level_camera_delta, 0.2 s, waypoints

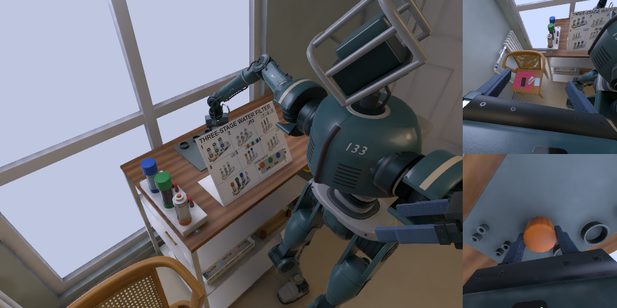R -106 843 1162, 0 100 0, -98 0 -19, 58. L 243 367 262, -70 60 39, 67 38 63, 110. Base. Camera 882, -3 64 77, 100 4 0

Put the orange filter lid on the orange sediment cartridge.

R500491500500500500496 L500500500 B500500500
